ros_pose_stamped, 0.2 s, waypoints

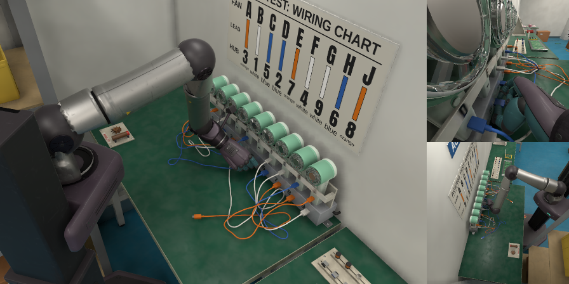R 456 -403 20, 40 -49 -77, -72 -69 6, 4, tips 15 34 106, 18 60 109, 6 45 63, -10 43 56, -22 42 51. Base. Camera -459 -473 901, 73 17 -66, 24 -97 1
pose: {position: {x: 0.4565, y: -0.4031, z: 0.0199}, orientation: {x: 0.869, y: -0.361, z: 0.299, w: 0.160}}
gripper: {position: 0.0036}
thumb: {thumb_x: 0.0151, thumb_y: 0.0337, thumb_z: 0.1057}
index: {index_x: 0.0179, index_y: 0.0597, index_z: 0.1091}
middle: {middle_x: 0.0062, middle_y: 0.0449, middle_z: 0.0627}
ring: {ring_x: -0.0103, ring_y: 0.0428, ring_z: 0.0561}
little: {little_x: -0.0220, little_y: 0.0417, little_z: 0.0507}
base: {forward: 0.0000, left: 0.0000, turn_left: 0.000}

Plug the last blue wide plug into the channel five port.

pose: {position: {x: 0.4622, y: -0.4068, z: 0.0210}, orientation: {x: 0.868, y: -0.360, z: 0.301, w: 0.161}}
gripper: {position: 0.0000}
thumb: {thumb_x: 0.0196, thumb_y: 0.0507, thumb_z: 0.0960}
index: {index_x: 0.0221, index_y: 0.0412, index_z: 0.0976}
middle: {middle_x: 0.0062, middle_y: 0.0447, middle_z: 0.0628}
ring: {ring_x: -0.0104, ring_y: 0.0430, ring_z: 0.0560}
little: {little_x: -0.0212, little_y: 0.0407, little_z: 0.0516}
base: {forward: -0.0002, left: 0.0000, turn_left: 0.000}
